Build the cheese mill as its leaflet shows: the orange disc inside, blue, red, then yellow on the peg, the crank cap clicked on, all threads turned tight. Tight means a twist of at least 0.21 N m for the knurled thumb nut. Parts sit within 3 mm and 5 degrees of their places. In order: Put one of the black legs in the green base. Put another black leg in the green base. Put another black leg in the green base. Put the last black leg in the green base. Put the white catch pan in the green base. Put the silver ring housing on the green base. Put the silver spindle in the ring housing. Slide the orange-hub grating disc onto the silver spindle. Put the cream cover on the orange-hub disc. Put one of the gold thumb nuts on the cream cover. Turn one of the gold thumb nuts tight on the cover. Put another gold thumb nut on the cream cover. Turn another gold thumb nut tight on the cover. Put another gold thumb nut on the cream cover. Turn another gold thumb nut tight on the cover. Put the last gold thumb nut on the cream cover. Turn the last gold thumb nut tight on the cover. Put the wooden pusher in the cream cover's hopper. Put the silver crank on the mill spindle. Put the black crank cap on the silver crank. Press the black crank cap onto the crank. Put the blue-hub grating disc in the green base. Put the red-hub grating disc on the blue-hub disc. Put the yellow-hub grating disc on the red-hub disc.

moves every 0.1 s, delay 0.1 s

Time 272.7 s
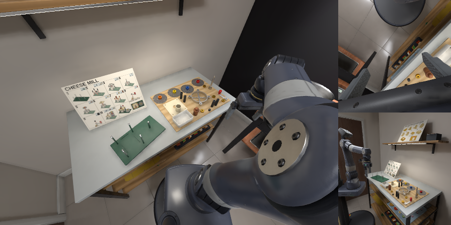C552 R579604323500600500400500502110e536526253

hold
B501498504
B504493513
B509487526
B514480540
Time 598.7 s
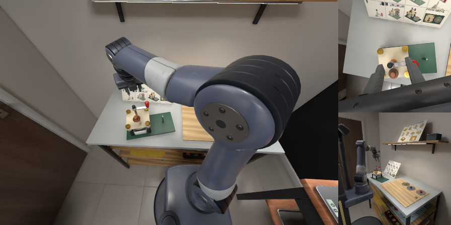C552 R462596356487593535594500535044e528528274

R556522516500512500500
R557522516500513499503
R557523516500513499500
R556522515500513500505
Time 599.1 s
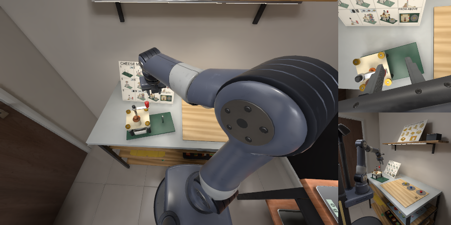C552 R483605363492593536598501520045e532527273

R557522516500515500500
R556522516501515499506
R556523516500515499500
R557523516500516500505
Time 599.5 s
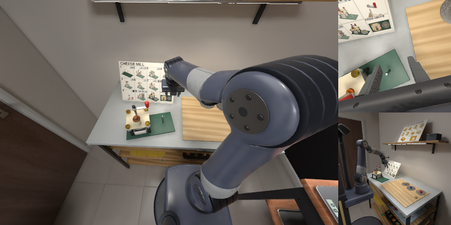C552 R507615370500593537600501499056e534528275

R557523516500517500500
R556523516500516499503
R557523516500516499500
R557522516501516499500
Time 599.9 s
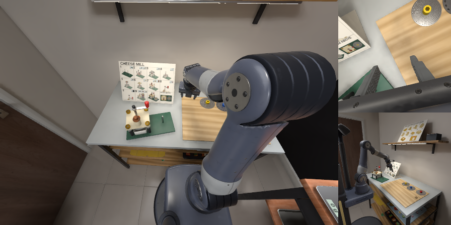C552 R532626378509593536597501475064e537529284

R555521516501516499500
R555522516500516500500
R556523517500515500500
R557522517500514499500
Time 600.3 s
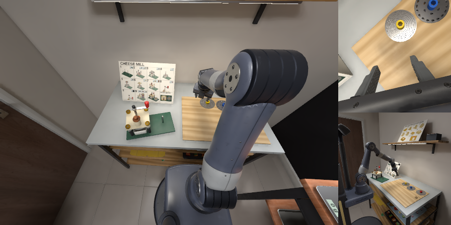C552 R556636385517593532588501452064e543534296

R556522516500514499500
R556522516501514500500
R555522516501513500500
R555522516500511499500
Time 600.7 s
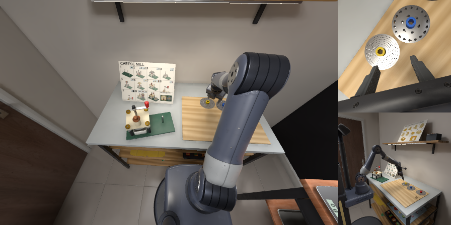C552 R581646392523593528575501434064e552542309

R550520515500509499500
R543517513500508499500
R533513509501506499500
R521507505501503500500
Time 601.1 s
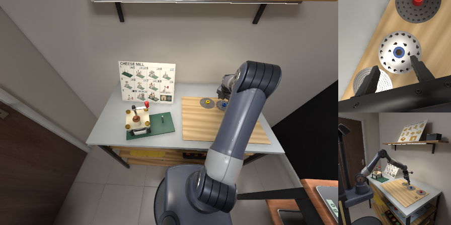C552 R603655399528593524565500424064e563553320

R510502502
R502501500500501500500
R499499500
hold
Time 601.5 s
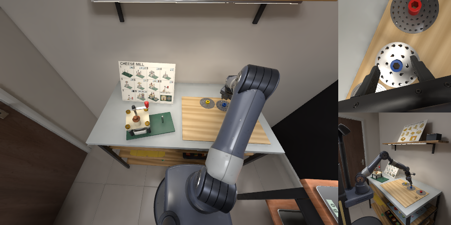C552 R609657401528593523562501421064e566556322

hold
hold
R499499499
R498499499
hold
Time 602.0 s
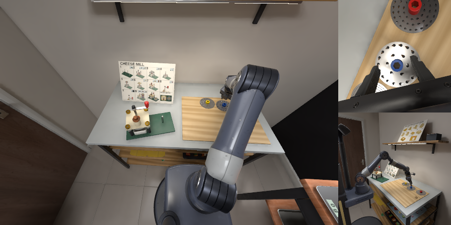C552 R608657401528593523562501421064e566556322

hold
hold
R500505498500498499481
R501512498500496498500
R500517499500497499500
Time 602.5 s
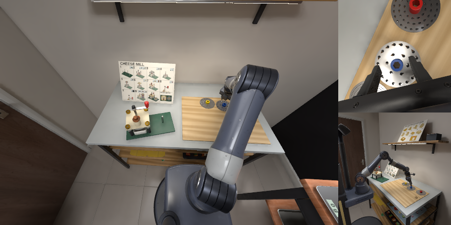C552 R608659401529593524563500423054e566556322

R500519499
R500516499
R500510499
hold
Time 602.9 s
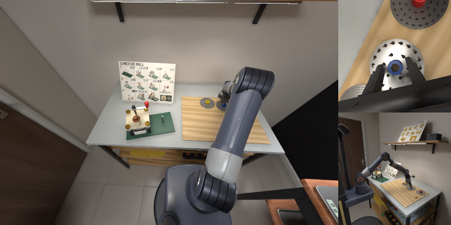C552 R608667401529593524565500424045e567559324

R500500499
hold
hold
R500499499500500500460
R500499499500500500460
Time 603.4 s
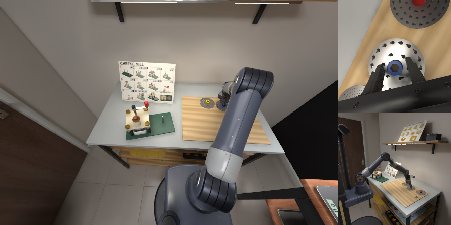C552 R608667401529593524565500424043e567560325

R500499499500500500460
R500499499500500500466
hold
hold
R500496499
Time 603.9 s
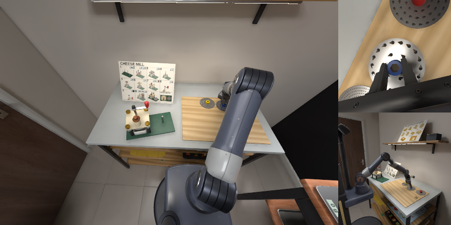C552 R608667401529593524565500424028e567560325

R499492499
R499487499
R500483499
R500483499
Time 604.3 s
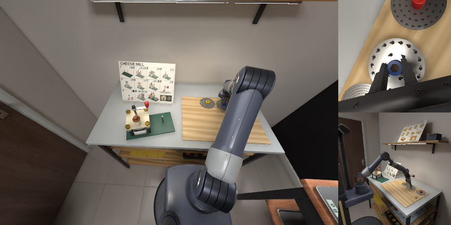C552 R608663401529593524565500424028e566558324

R500486499
R500491499
hold
R500498499
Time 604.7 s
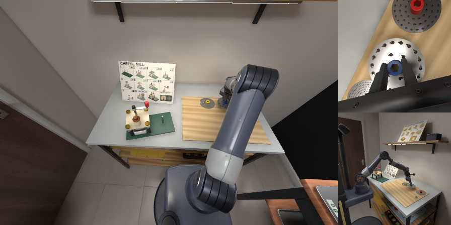C552 R608658401529593524565500424028e566556322

hold
hold
R490498496501499500500
R478496492501497500500
R464493487500495500500
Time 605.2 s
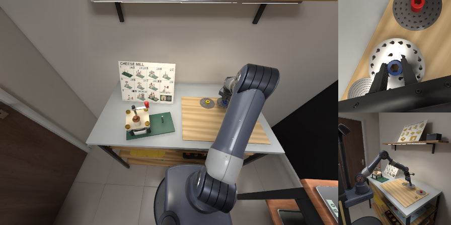C552 R605658400529592525566500425028e565555321

R454493484500493500500
R447492482500492500500
R443491480499490501500
R441491480499489501500
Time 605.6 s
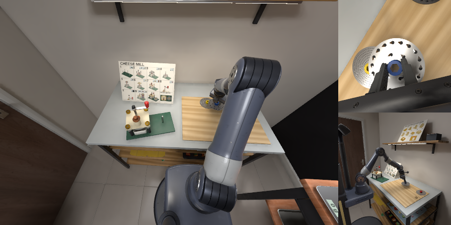C552 R585655393526592528574500432028e556547315

R441491480500488500500
R441491480500488500500
R443492480500488501500
R443492480500487501500
